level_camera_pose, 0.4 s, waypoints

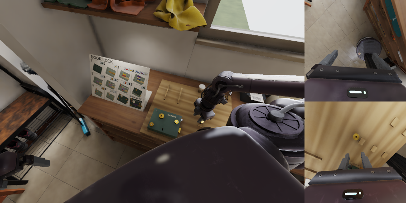R 267 603 299, 0 100 0, 27 0 -96, 36. L -409 433 14, 0 100 0, 86 0 50, 110. Base. Head -30 56. Camera 698, 0 83 56, 100 0 0
R567651325500600500527500404036 L398608253500600500586500550110 B500500500 E500500

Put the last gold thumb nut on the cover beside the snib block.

R579657326500600500570500429036
